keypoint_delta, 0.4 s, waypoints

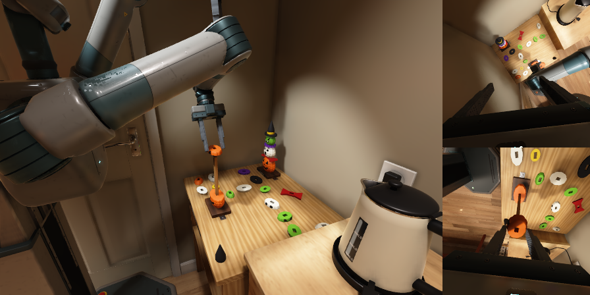R -34 290 711, 16 87 -47, 95 0 32, 54. L -4 -136 914, 7 100 -1, -9 0 -100, 128. Base. Camera 577, -1 38 93, 100 3 0

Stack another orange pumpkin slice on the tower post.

R501635497505499502496499501 L500500500500500499500500499 B500500500
